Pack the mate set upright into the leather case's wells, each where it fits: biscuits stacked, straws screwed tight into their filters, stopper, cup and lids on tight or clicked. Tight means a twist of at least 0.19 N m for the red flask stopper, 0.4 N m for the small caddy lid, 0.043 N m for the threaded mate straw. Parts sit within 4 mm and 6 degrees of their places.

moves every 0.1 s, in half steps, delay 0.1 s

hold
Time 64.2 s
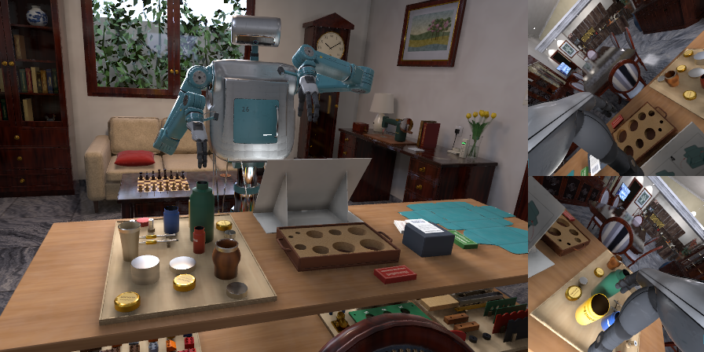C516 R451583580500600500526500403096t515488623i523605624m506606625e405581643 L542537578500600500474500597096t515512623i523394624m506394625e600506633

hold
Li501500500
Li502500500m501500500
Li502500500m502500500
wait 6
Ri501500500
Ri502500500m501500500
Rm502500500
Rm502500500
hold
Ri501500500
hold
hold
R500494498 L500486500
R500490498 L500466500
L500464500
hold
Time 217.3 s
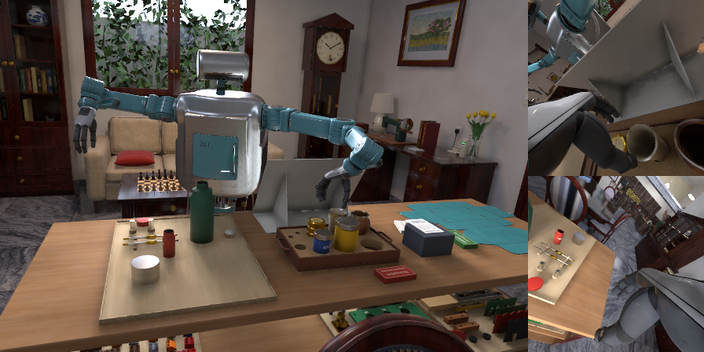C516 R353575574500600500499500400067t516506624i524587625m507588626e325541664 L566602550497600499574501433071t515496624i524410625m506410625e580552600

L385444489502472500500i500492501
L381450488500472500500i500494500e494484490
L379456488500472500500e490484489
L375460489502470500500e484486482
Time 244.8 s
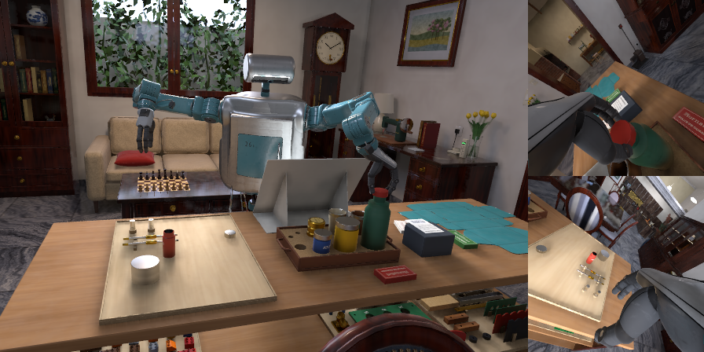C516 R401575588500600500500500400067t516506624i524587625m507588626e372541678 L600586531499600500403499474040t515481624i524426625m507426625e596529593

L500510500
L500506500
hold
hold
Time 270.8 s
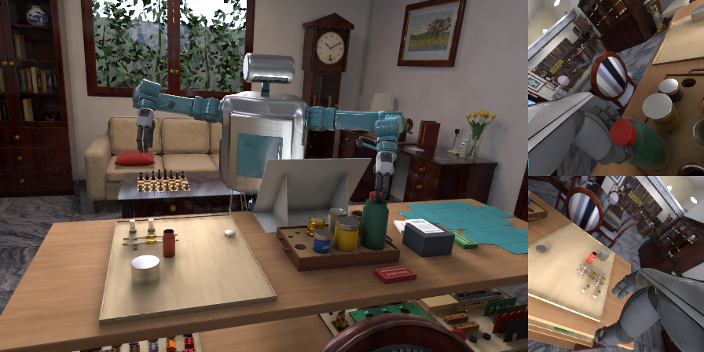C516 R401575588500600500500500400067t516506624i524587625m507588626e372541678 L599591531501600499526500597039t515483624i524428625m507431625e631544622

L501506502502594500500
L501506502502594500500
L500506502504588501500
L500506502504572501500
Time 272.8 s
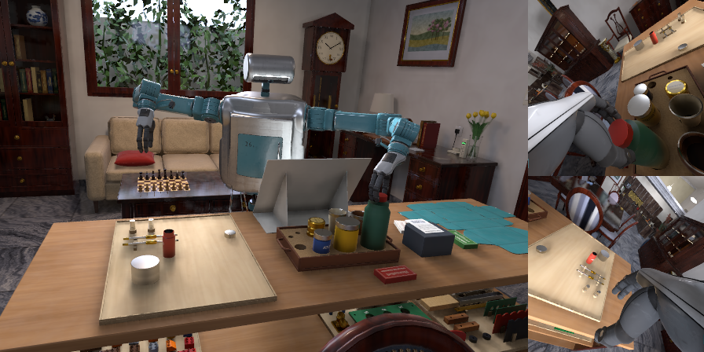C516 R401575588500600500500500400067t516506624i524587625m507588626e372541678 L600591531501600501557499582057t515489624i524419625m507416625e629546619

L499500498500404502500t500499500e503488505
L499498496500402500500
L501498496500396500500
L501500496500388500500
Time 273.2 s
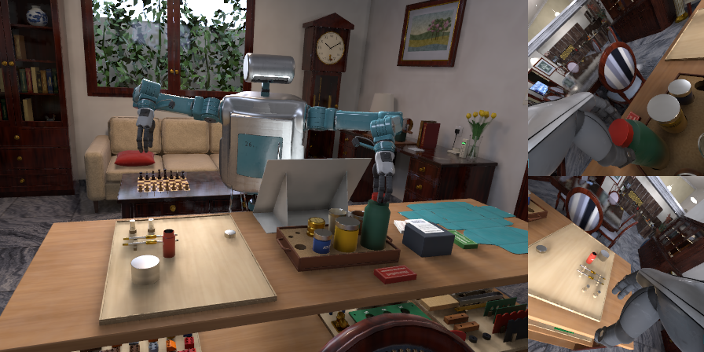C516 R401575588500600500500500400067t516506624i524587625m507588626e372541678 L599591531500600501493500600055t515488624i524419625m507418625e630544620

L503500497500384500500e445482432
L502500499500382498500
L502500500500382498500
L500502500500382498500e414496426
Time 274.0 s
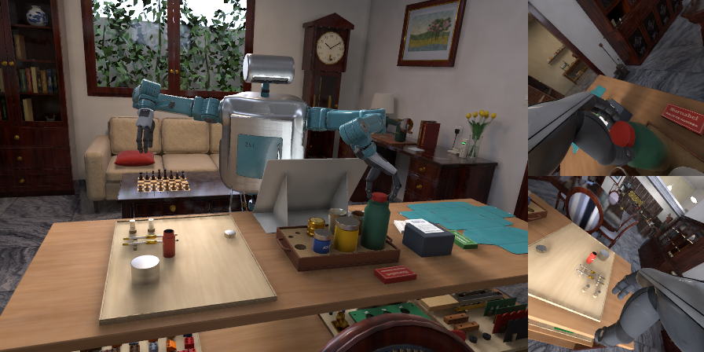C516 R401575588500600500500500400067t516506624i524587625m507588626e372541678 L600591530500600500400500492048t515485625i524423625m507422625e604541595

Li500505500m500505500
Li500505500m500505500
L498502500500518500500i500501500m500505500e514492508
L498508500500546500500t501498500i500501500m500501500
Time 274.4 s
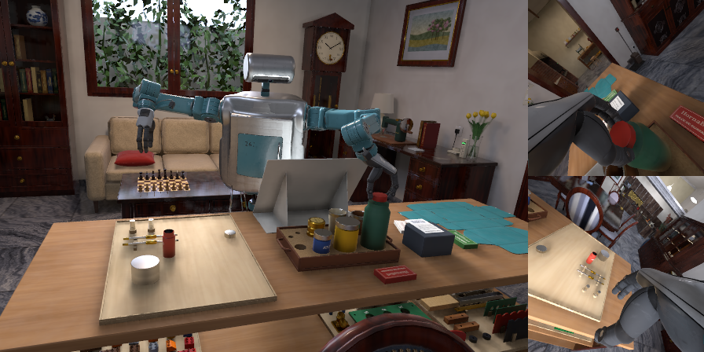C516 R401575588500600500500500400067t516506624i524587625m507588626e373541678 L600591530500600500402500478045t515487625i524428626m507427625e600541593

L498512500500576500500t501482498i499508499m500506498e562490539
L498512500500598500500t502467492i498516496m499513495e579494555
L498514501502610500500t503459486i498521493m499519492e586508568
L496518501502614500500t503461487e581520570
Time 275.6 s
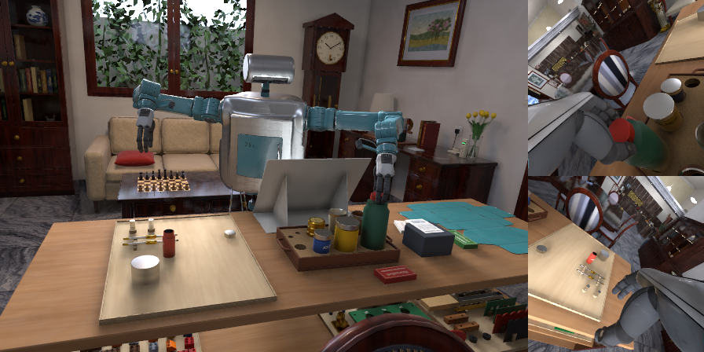C516 R401575588500600500500500400067t516506624i524587625m507588626e372542678 L599592530500600499523501597038t522483624i523428625m506430624e631545622

L501528504504584499500
L501526504504564501500
L501526504504534501500
hold
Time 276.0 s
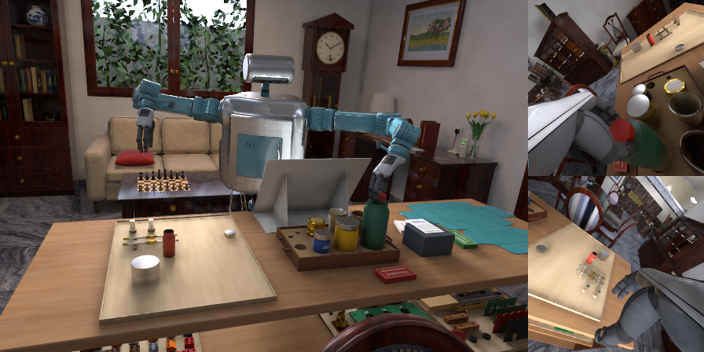C516 R400575588500600500500500400067t516506624i524587625m507588626e372542678 L599592530499600498572502570038t523483624i523428625m506431624e628546616

hold
hold
L501514502504502499500
L500504500504500499500t497468491i499517496m500514495
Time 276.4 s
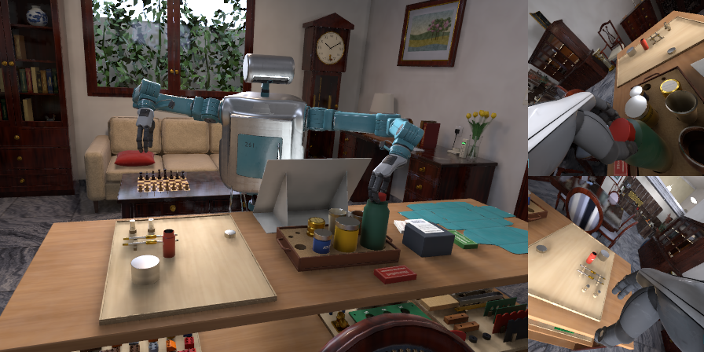C516 R400575588500600500500500400067t516506624i524587625m507588626e372542678 L599592530499600498572502569038t524483624i523428625m506431624e627546616

L500502500502500499500t498489499i500506499m500505499
L500502500t501500500i500499500m499500500
Lt501501500m500499500
Lt500501500i499498500m500498500
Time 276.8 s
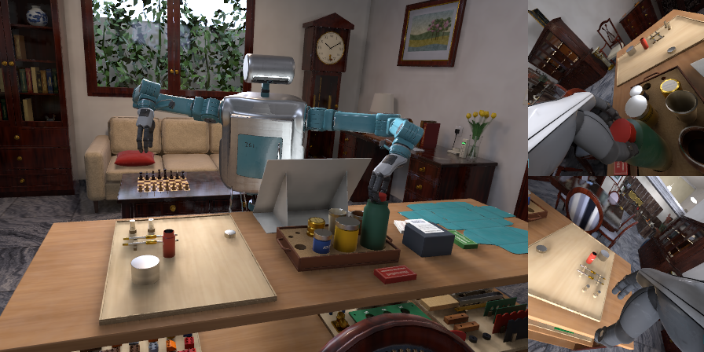C516 R401575588500600500500500400067t516506624i524587625m507588626e372542678 L599592530500600499572500569042t524485624i523427625m505430625e627546615

Lt500501500i499498500m501498500
Lt499504500i500494500m500493500
Lt495505500i501491500m501488500
Lt493503500i501494500m501488500
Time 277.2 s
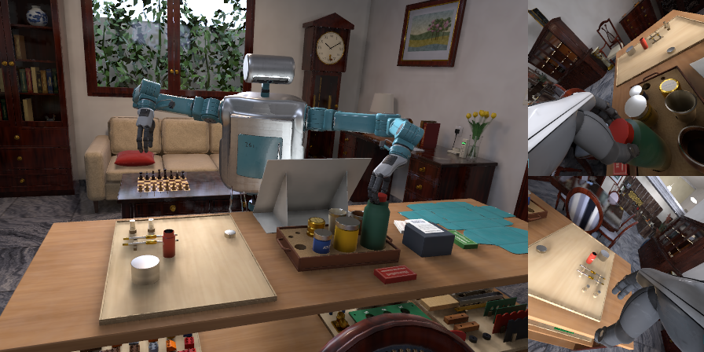C516 R401575588500600500500500400067t516506624i524587625m507588626e372542678 L599592530500600500572500569050t524488624i523422625m506424625e627546615

Lm501494500
Lt496499500m500499500
Lm500502500
hold
hold
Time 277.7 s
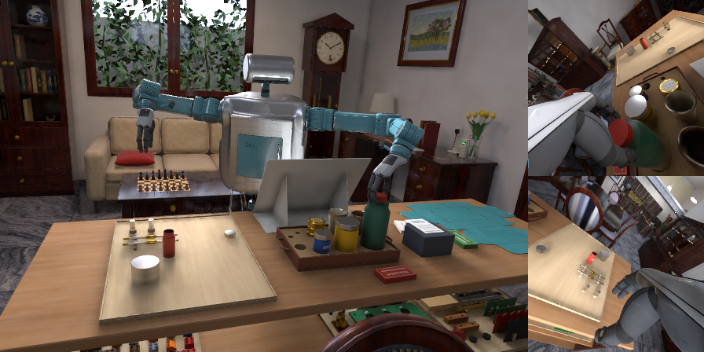C516 R401575588500600500500500400067t516506624i524587625m507588626e372542678 L599592530500600500572500569057t516489624i523418625m507417625e627546615

L500478500t499500500
L500454500e498480501
L500432500e495470495
L500426500
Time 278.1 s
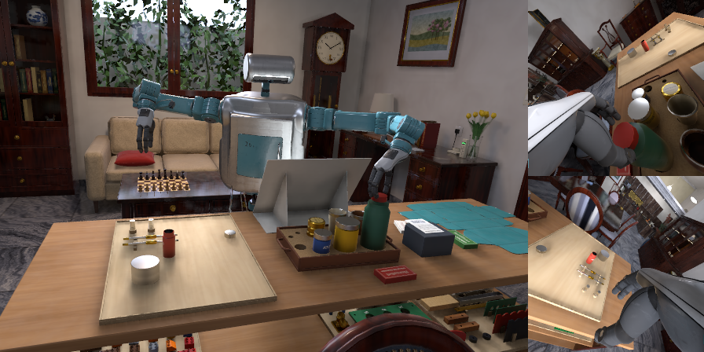C516 R401575588500600500500500400067t516506624i524587625m507588626e373541678 L599584530500600500572501569056t515489624i523418625m507418625e627543615

L500434500
L500448500
L500474502
L500490500
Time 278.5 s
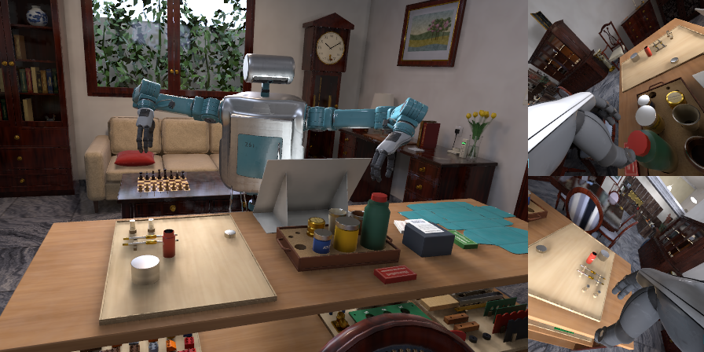C516 R401575588500600500500500400067t516506624i524587625m507588626e372542678 L599573530500600500572500569056t515489624i523418625m507418625e625540614

L500500498
hold
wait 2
B500499500
B502495500
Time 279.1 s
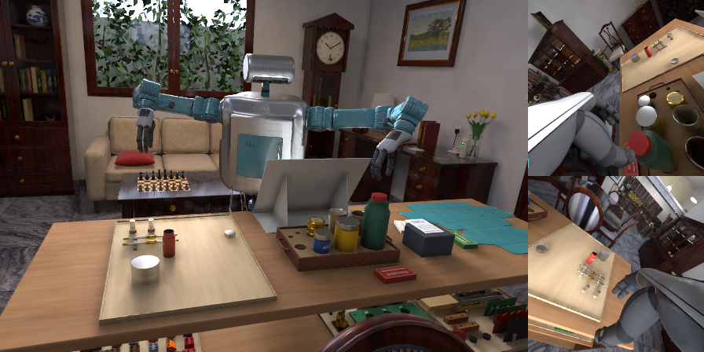C516 R401575588500600500500500400067t516506624i524587625m507588626e372542678 L599573530500600500572500569056t515489624i523418625m507418625e625539614

B506488500
B511480500
B515472500
B518465500
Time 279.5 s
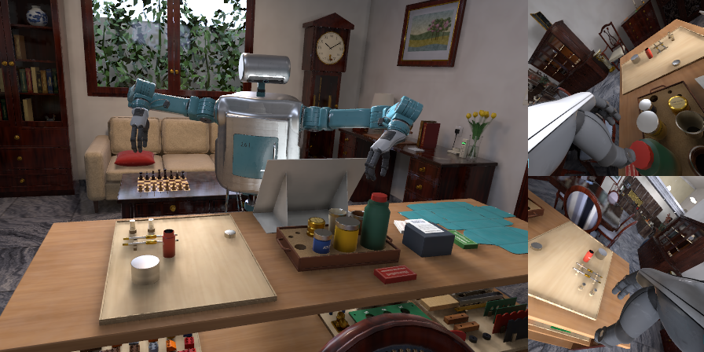C516 R394575586500600500500500400067t516506624i524587625m507588626e367542676 L593573528500600500572500569056t515489624i523418625m507418625e620539612

B522458500
B525452500
B527448500
B529444500
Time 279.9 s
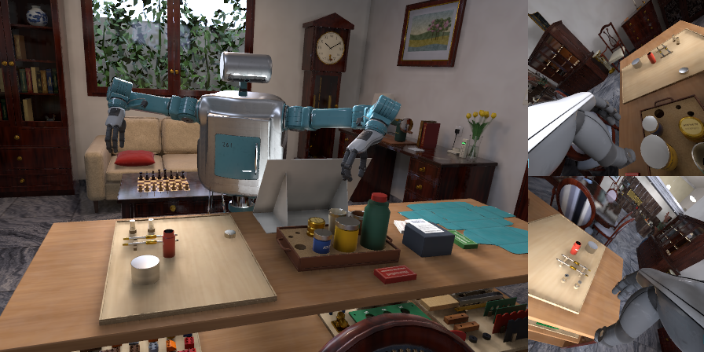C516 R373575579500600500500500400067t516506624i524587625m507588626e348542670 L572573522500600500572500569056t515489624i523418625m507418625e601539606

B530441500
B531439499
B532439499
B531440500
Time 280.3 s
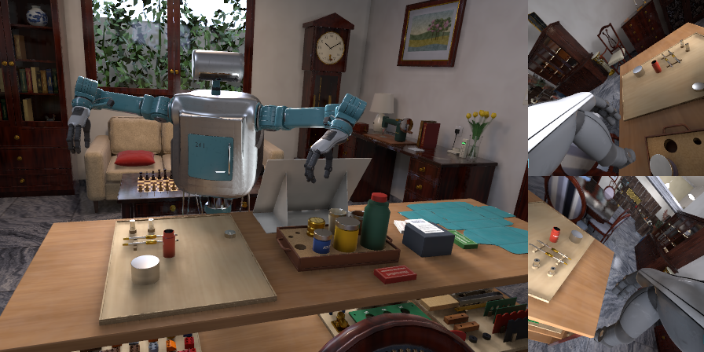C516 R345575571500600500500500400067t516506624i524587625m507588626e321542662 L543573513500600500573500569056t515489624i523418625m507418625e573539598

B530442500
B528445500
B527449500
B524454500
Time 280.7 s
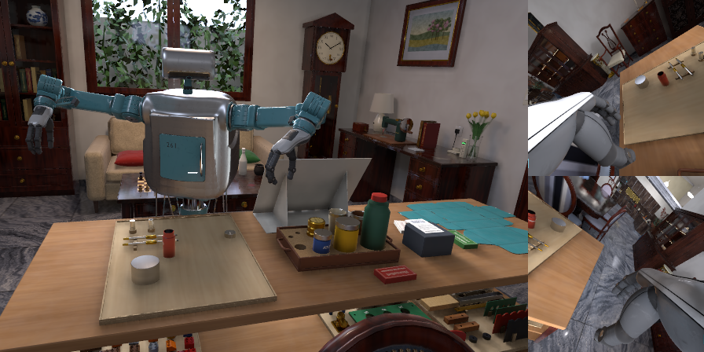C516 R318575563500600500500500400067t516506624i524587625m507588626e293542653 L516573505500600500572500569056t515489624i523418625m507418625e546539589

B521460500
B517467500
B513474500
B509482500
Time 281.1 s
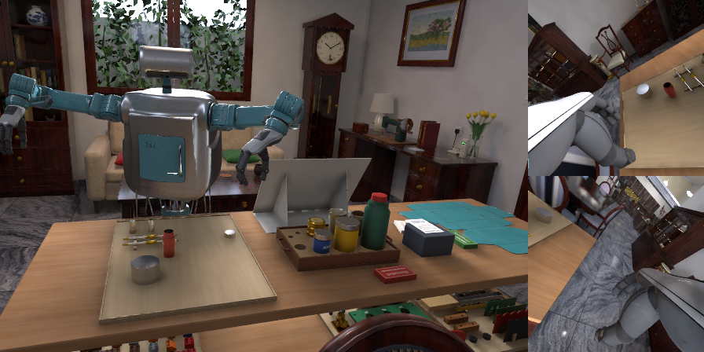C516 R300575557500600500500500400067t516506624i524587625m507588626e274542647 L498573499500600500572500569056t515489624i523418625m507418625e526539583

B505490500
hold
hold
hold
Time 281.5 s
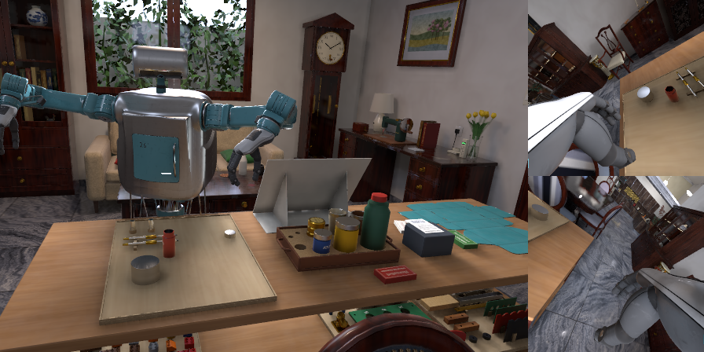C516 R296575556500600500500500400067t516506624i524587625m507588626e268542646 L494573498500600500572500569056t515489624i523418625m507418625e520539581

hold
hold
L477510492500496500500
L453522484500492500500t500503500i500497500m500497500
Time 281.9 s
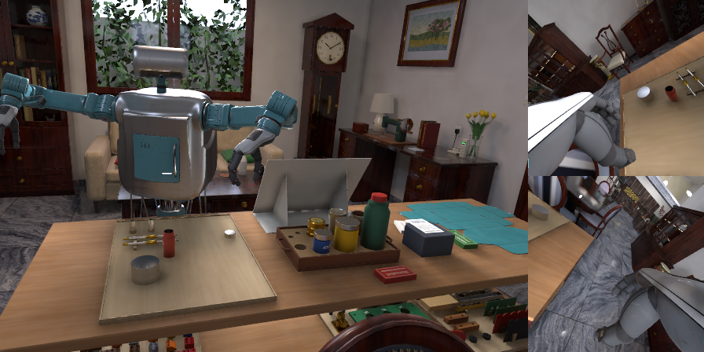C516 R296575556500600500500500400067t516506624i524587625m507588626e268542646 L494573498500600500572500569056t515489624i523418625m507418625e521539581

L422536476500486500500t500508500i500491500m500491500
L403544469500478500500t500514500i500486500m500486500
L391552466500474500500t500513500i500487500m500488500
L388556463500474500500e457494460
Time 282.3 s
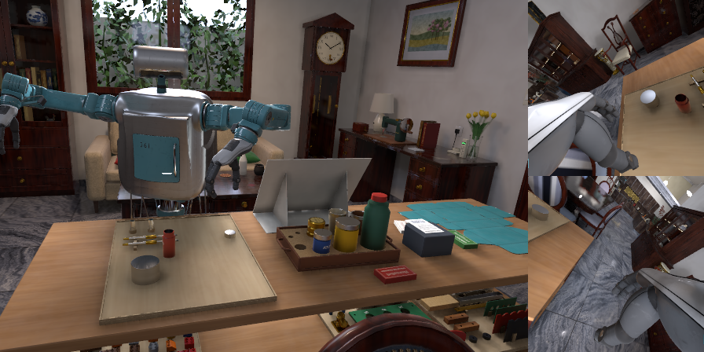C516 R296575556500600500500500400067t516506624i524587625m507588626e268542646 L478581492500600500563500578078t515499625i523406626m507406625e517540577

L387560465500474500500m500497500
L389560465498474500500
L393566466498472500500
L395568465498472501500
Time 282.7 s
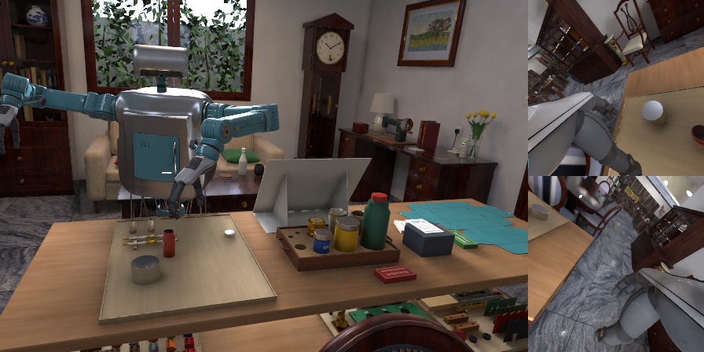C516 R296575556500600500500500400067t516506624i524587625m507588626e268541646 L455593485501600501548499588089t515505625i523401626m507402625e507540568

L405570467498474501500
L418568473500478500500e419518461
L438564478500482500500
L455560482498486500500
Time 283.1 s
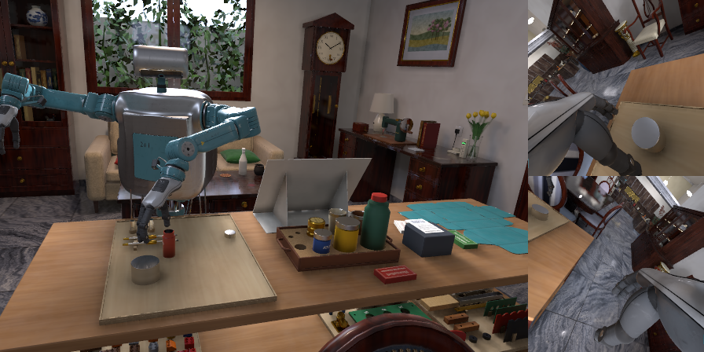C516 R296575556500600500500500400067t516506624i524587625m507588626e268541646 L436608479500600501532499595089t515505625i523401626m507402625e490544558

L473556491498490500500
L486546497
L495528497
hold
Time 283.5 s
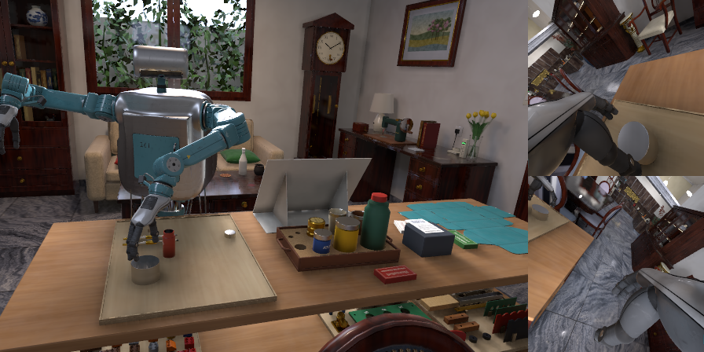C516 R296575556500600500500500400067t516506624i524587625m507588626e268541646 L431618477500600500526499597089t515505625i523401626m507402625e482549555

L500500500
hold
hold
hold
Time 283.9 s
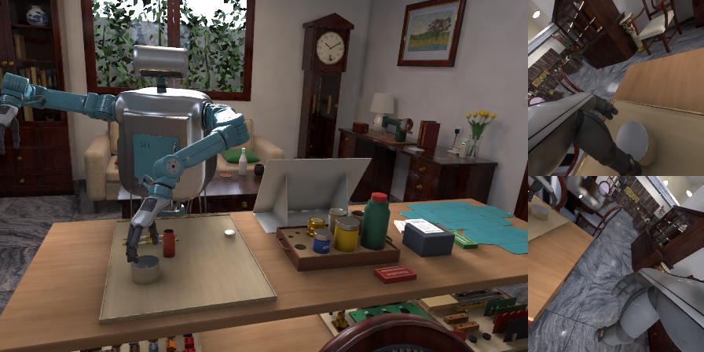C516 R296575556500600500500500400067t516506624i524587625m507588626e268541646 L431619477500600500526500596089t515505625i523401626m507402625e481550555

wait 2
L502500500
hold
L502500499
hold
L500500500
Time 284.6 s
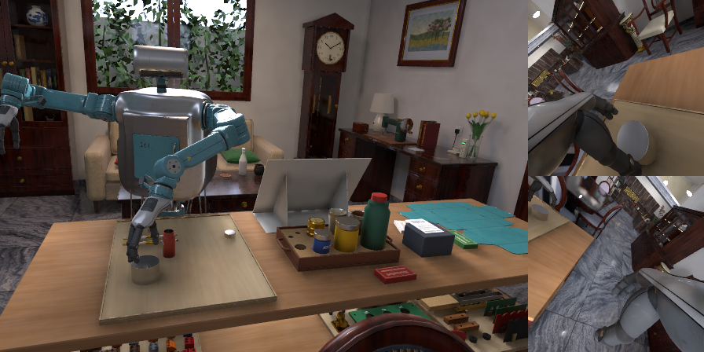C516 R296575556500600500500500400067t516506624i524587625m507588626e268541646 L431619477500600500526500596089t515505625i523401626m507402625e481550555

hold
L500502500
L500518500
L500534500t500498500i500502500m500503500
L500538500t500496500i500504500m500504500
L500530500t500496500i500504500
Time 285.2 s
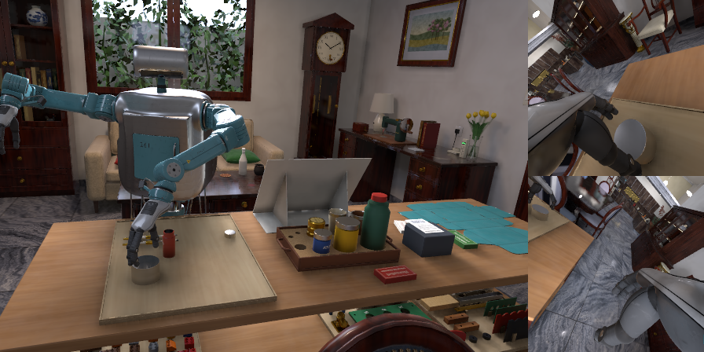C516 R296575556500600500500500400067t516506624i524587625m507588626e268541646 L431622477500600500526500596088t515504625i523402626m507402625e481552554

L500524500t500492501i500503500m500504500
L500520500t500499500i500501500m500501500e492504498
L500520500t500493500i500503500m500504500
L498516500t500502499i501500500m500499500
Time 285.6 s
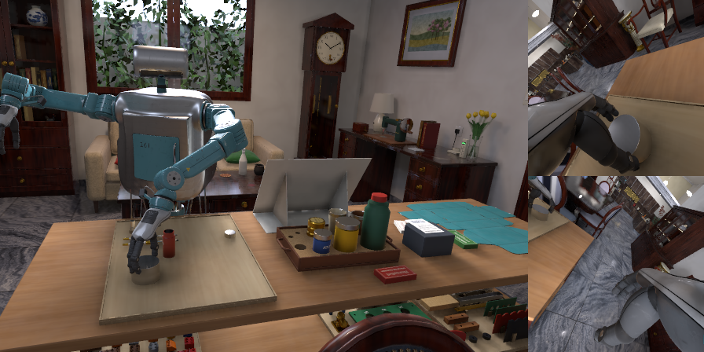C516 R296575556500600500500500400067t516506624i524587625m507588626e268542646 L431628477500600500526500596077t515498625i523406626m507407625e479555554

L500512500
Li500499500
hold
Lt500497500i500502500m500503500
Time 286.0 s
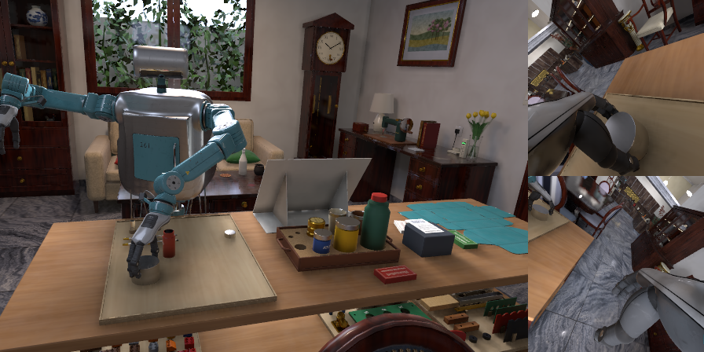C516 R296575556500600500500500400067t516506624i524587625m507588626e268542646 L431630477500600500526500596078t515500624i524407626m507406625e479556554

Lt500494500i500504500m500505500
Lt500494500m500505500
Lt500494500i500504500m500505500
Lt500499500i500504500m500505500
Lt500499500i500499500m500501500
Lt500486500i500504500m500505500
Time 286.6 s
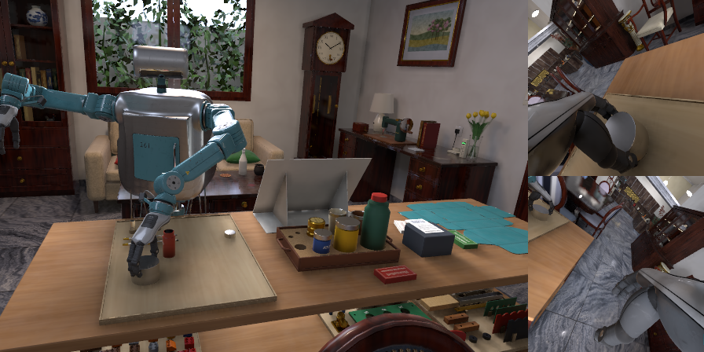C516 R296575556500600500500500400067t516506624i524587625m507588626e268542646 L431630477500600500526500596069t515495624i524411626m506412625e479556554

Lt501472498i499510500m500511499
Lt502464494i499517499m499516497
Lt502467494m499517497
Lt502466494i499518499m500518497
hold
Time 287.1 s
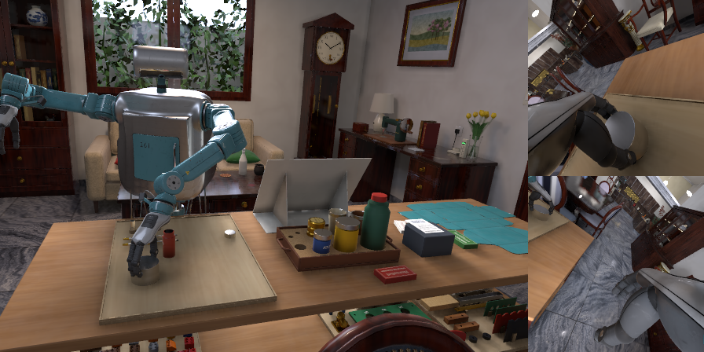C516 R296575556500600500500500400067t516506624i524587625m507588626e268542646 L431630477500600500526500596065t515491624i524411625m506412625e479556554

Lm500518497
hold
L500490500
L500474500
L500462500
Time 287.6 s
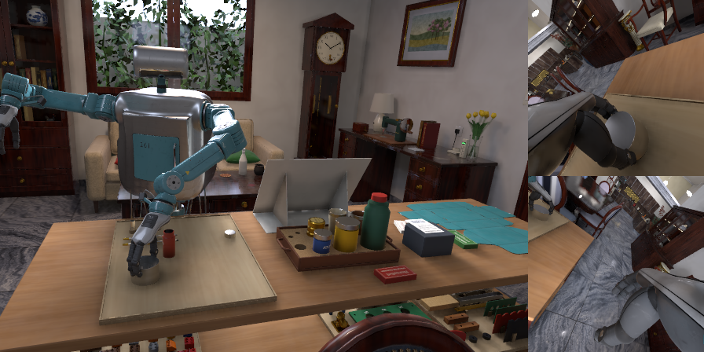C516 R296575556500600500500500400067t516506624i524587625m507588626e268542646 L431629477500600500526500596065t515492625i524411625m506412625e479555554

L500462500
L500470500
hold
hold
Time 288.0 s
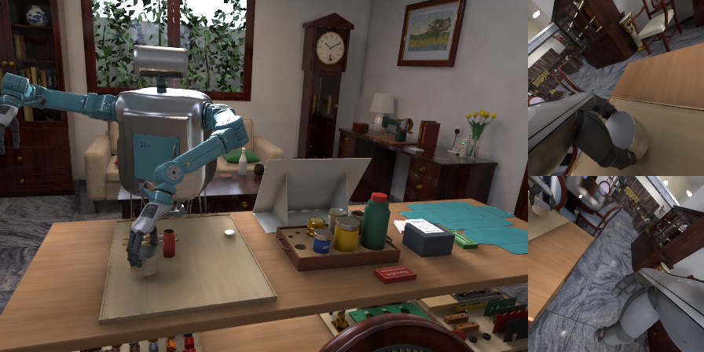C516 R296575556500600500500500400067t516506624i524587625m507588626e268542646 L431622476500600500526500597065t515492625i524411625m506412625e481552554

hold
B498504503
B494514512
Lt504466494i498518499 B489528525
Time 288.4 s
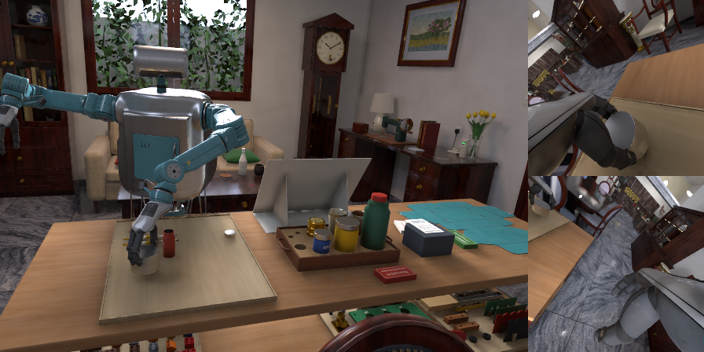C516 R297575555501600500500500400067t516506624i524587625m507588626e271542644 L433622477500600500526500597065t515492625i524411625m506412625e485552556

B484541536
B480549543
B478552546
B478550544
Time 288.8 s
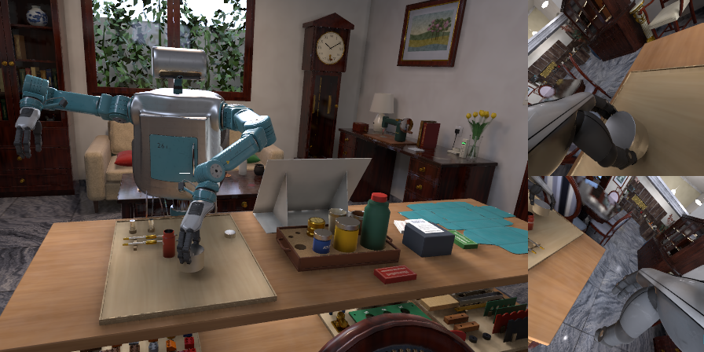C516 R324575549500600500510500400067t516506624i524587625m507588626e287542636 L467622484500600500516500599065t516492625i524411625m506412625e508552567

L497498501 B481543539
B486532530
B492519518
hold
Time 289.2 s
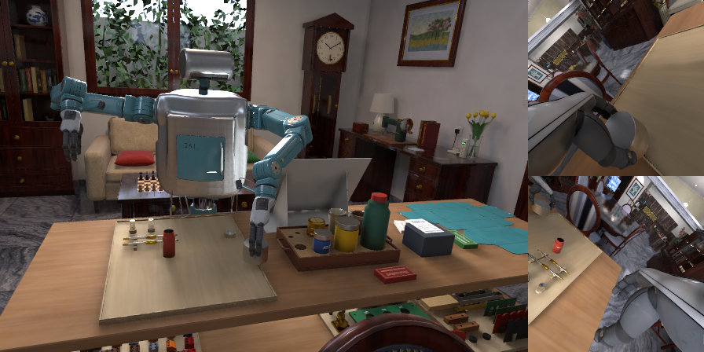C516 R358574546500600500522500402067t516506624i524587625m507588626e310541627 L507622498500600500504500600065t516492625i524411625m506412625e538552585

Lt501466494
hold
hold
hold
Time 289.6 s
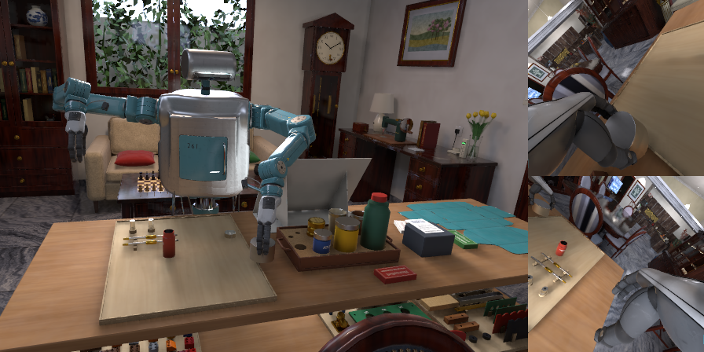C516 R360575545500600500523500403067t516506624i524587625m507588626e312542626 L509622499500600500504500600065t516492625i524411625m506412625e540552586

hold
hold
hold
hold
